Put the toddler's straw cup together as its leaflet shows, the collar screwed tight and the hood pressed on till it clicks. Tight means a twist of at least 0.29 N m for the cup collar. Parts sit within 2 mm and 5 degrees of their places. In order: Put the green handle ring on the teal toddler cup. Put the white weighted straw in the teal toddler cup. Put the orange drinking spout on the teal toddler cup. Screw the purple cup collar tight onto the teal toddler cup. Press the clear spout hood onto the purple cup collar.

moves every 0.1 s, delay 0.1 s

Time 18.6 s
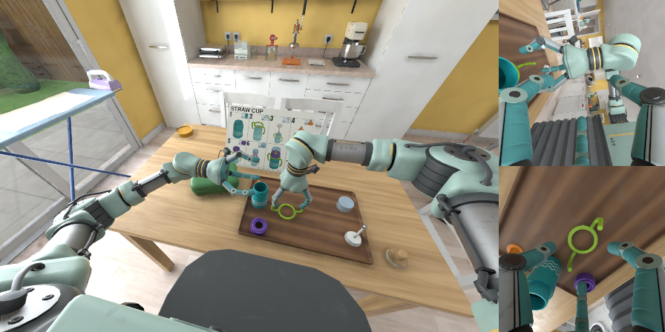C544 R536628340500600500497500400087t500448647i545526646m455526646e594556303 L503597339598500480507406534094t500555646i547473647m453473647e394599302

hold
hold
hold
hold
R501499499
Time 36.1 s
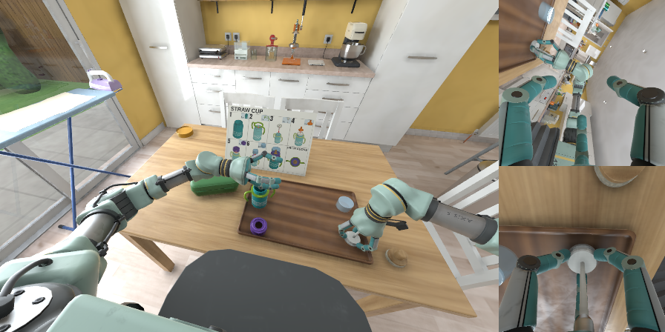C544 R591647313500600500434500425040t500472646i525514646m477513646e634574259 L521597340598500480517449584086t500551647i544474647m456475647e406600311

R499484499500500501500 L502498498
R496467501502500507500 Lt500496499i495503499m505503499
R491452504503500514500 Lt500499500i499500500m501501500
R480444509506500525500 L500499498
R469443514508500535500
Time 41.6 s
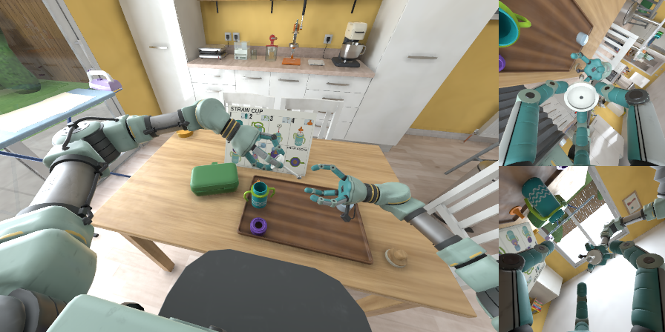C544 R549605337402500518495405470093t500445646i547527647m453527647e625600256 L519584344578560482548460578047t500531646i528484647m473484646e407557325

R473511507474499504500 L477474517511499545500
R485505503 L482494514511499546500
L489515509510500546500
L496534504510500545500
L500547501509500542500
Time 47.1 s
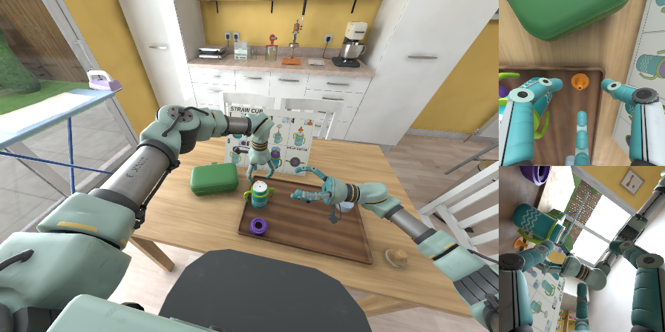C544 R540610339401500517500400500093t500445646i547527647m453527647e620602262 L509633376500600500470500595067t500541646i536479646m464479647e456552334

L502512495t500488500i490506500m511506500
L502522495t500488500i490506500m511506500
L501527496t500488500i489506500m511506500
L500525497m507504500
L499519498t500497499i495503498m505503498
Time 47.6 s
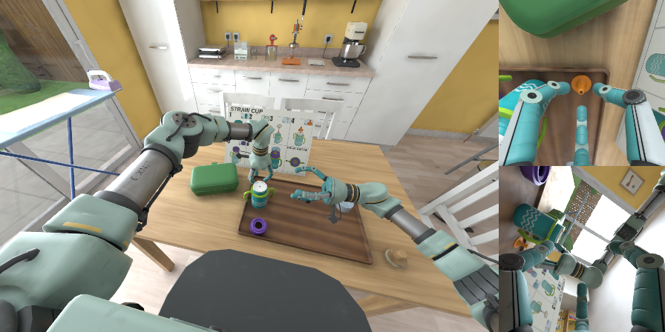C544 R540610339401500517500400500093t500445646i547527647m453527647e620602262 L509640375500600500470500595037t500526646i524486647m477486647e457556334

Lt500498500i498501500m503502500
Lt500498499i497501499m503502499
Lt500494498i493504497m507504497
Lt500501500i500500501m500501500
L499499499t500498500i497502499m504502499
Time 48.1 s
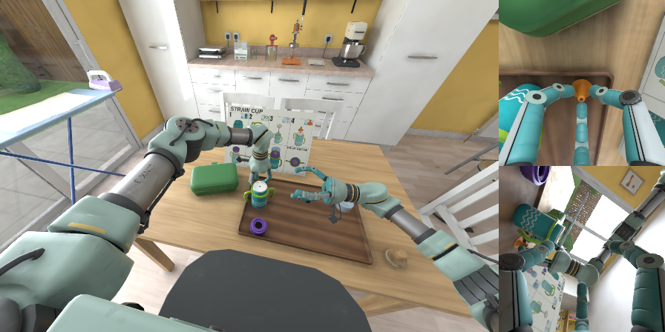C544 R540610339401500517500400500093t500445646i547527647m453527647e620602262 L509644375500600500470500595023t500520645i517490644m484491645e458559333

Lt500501502i501499502m498499502
Lt500499500i498501500m502501500
Lt500497501i498501501m502501501
Lt500496501i497502501
Lt500496501i497502501m503502501
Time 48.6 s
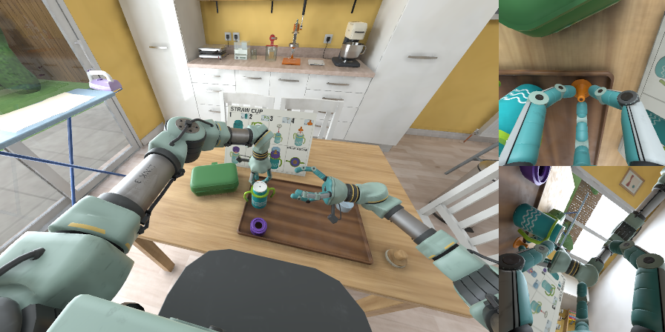C544 R540610339401500517500400500093t500445646i547527647m453527647e620602262 L510644375500600500470500595021t500519646i516491646m485491646e458559333

Lt500495500i496502500m503502500
Lt500494500i495503500m504502500
Lt500494500i495503500m504502500
Lt500494500i496503500m504502500
Lt500498499i498501499m501501499
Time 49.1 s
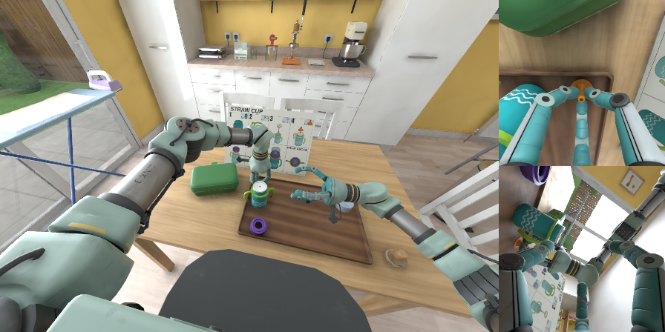C544 R540610339401500517500400500093t500445646i547527647m453527647e620602262 L510644375500600500470500595009t500512647i511493647m489494647e458559333

Lt500495497i494504496m505503497
Lt500492495i490506493m509506494
Lt500491495i488507493m511506493
Lm511506494
Li489506494
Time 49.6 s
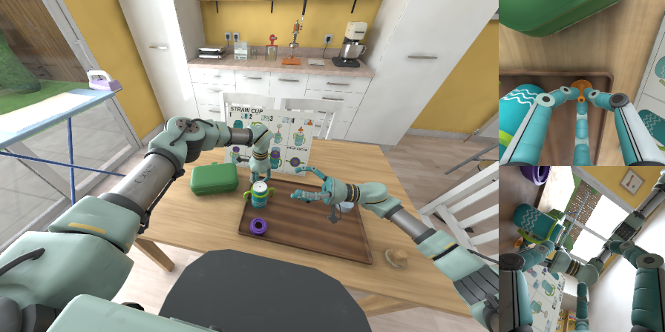C544 R540610339401500517500400500093t500445646i547527647m453527647e620602262 L510644375500600500470500595007t500511646i510494646m490494646e458559333

hold
hold
hold
hold
hold
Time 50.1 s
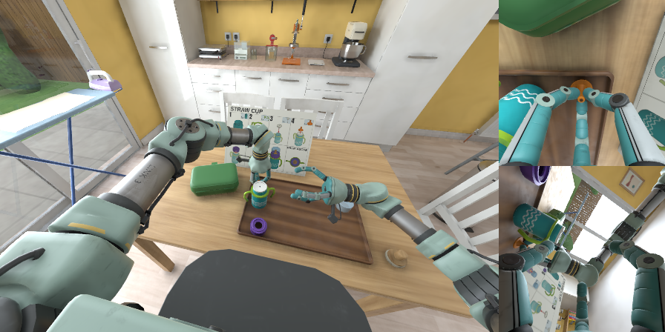C544 R540610339401500517500400500093t500445646i547527647m453527647e620602262 L510644375500600500470500595007t500511646i510494646m490494646e458559333

hold
hold
hold
L499492499
L499482498
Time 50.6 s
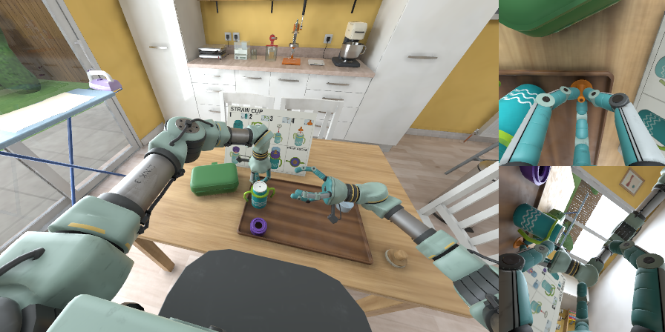C544 R540610339401500517500400500093t500445646i547527647m453527647e620602262 L510644375500600500470500595007t500511646i510494646m490494646e458559333

L499464498
L499448496
L499433489
L498424480
L498422467
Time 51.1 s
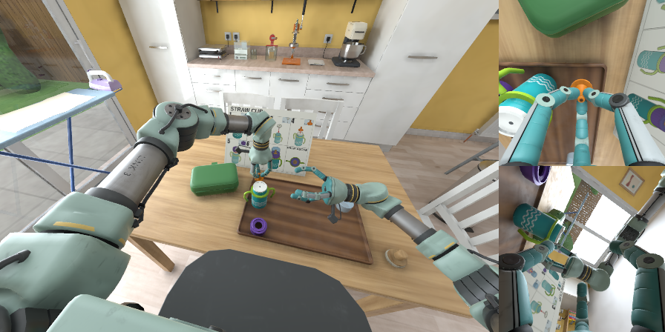C544 R540610339401500517500400500093t500445646i547527647m453527647e620602262 L510629374500600500470500595007t500511646i510494646m490494646e456550334

L498424457e478443491
L498431447e478447489
L498441443e480453488
L498472451e485476493
L498503465e492497499
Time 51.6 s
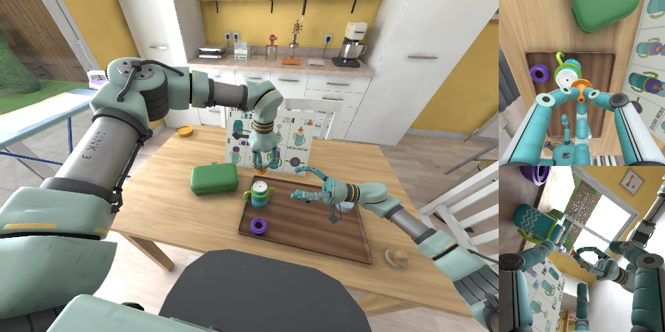C544 R540610339401500517500400500093t500445646i547527647m453527647e620602262 L510602357500600500470500595007t500511646i510494646m490494646e447529331

L498521481
L499522491
L499514496
hold
hold
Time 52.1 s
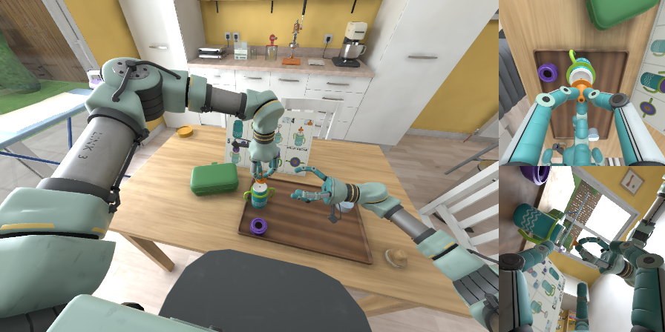C544 R540610339401500517500400500093t500445646i547527647m453527647e620602262 L510607351500600500470500595007t500511646i510494646m490494646e445529330

hold
hold
hold
hold
hold
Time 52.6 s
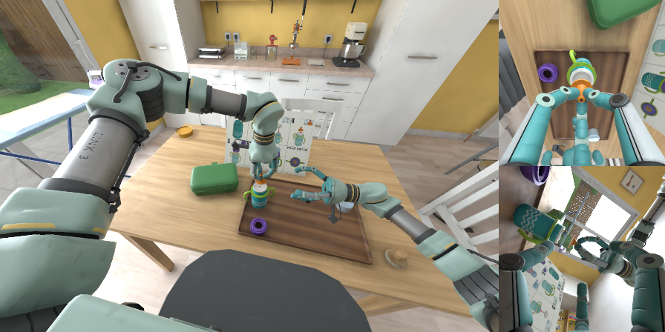C544 R540610339401500517500400500093t500445646i547527647m453527647e620602262 L510608351500600500470500595007t500511646i510494646m490494646e445530331

hold
hold
L498505500
L498512500
L497521500
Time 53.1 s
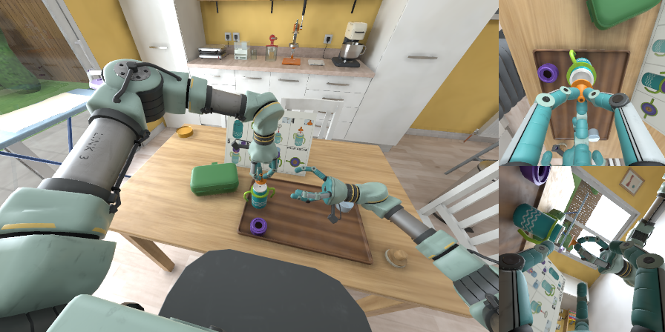C544 R540610339401500517500400500093t500445646i547527647m453527647e620602262 L510609351500600500470500595007t500511646i510494646m490494646e445530331

L498525500
L498522499
L499515499
Li490507494m511505494
hold
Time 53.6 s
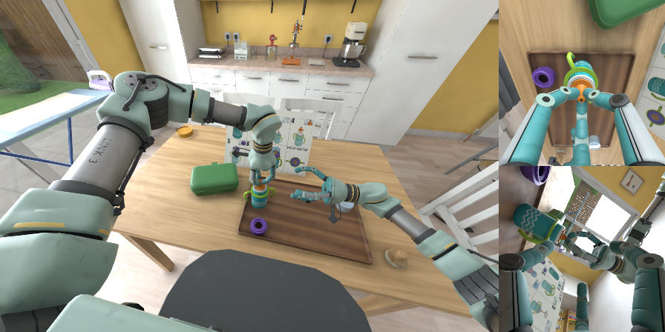C544 R540610339401500517500400500093t500445646i547527647m453527647e620602262 L509617351500600500470500595007t500511646i510494646m490494646e445535332

hold
hold
L499500499t500494497i492505495m508504495
Lt500498499i497502499m503501499
Lt500501500i501500500m499500500
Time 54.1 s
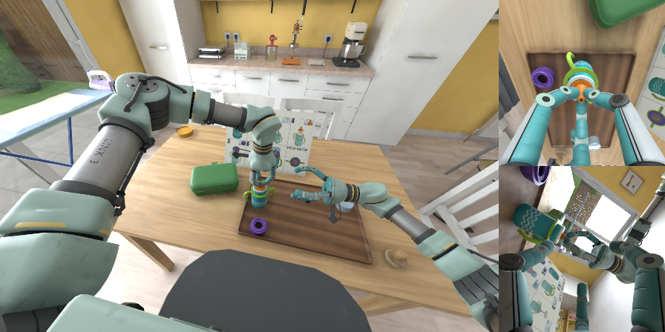C544 R540610339401500517500400500093t500445646i547527647m453527647e620602262 L509617351500600500470500595007t500511646i511494646m490494646e445535332

L499500499t500502500i502499500m498499500
Lt500503500i503498500m497498500
L499499499t500504500i503498500m496498500
L499492499t500513500i510494500m489494500
L499483498t500520500i516491500m483490500
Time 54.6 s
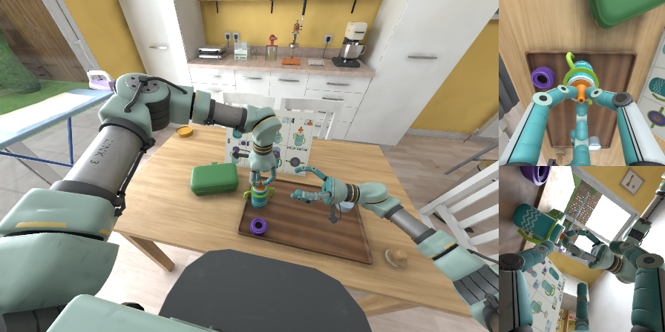C544 R540610339401500517500400500093t500445646i547527647m453527647e620602262 L509618351500600500470500595016t500515647i514492647m486492646e445536332

L499465498t500525500i522488500m478487501
L498453494500499499500t500526500i524486500m476486501
L497458478500497499500t500521500i520488500m481489500
L496476458500494500500
L496505443500492500500
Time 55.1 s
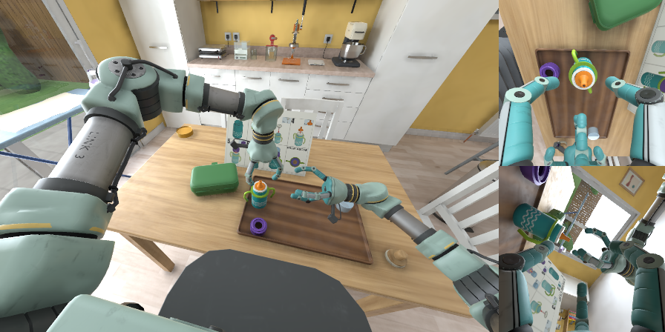C544 R540610339401500517500400500093t500445646i547527647m453527647e620602262 L509605348501600500468500595084t500551647i543475647m457475647e443529330

L495531438500490500500
L495551441500490500500
L496562447500490500500m499500500
L497564461
L498559475500495500500
